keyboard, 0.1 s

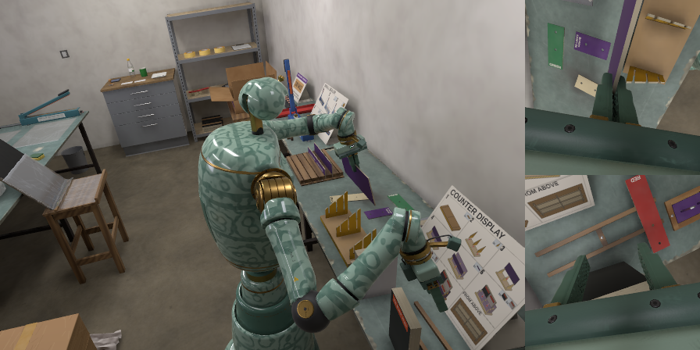R 329 730 622, 34 92 -21, -4 -21 -98, 60. L 274 693 1236, 22 98 0, -96 21 -18, 3. Base. Camera 933, -6 48 87, 99 13 0

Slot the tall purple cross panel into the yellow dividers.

L> a3 r4 s27 j3 x3
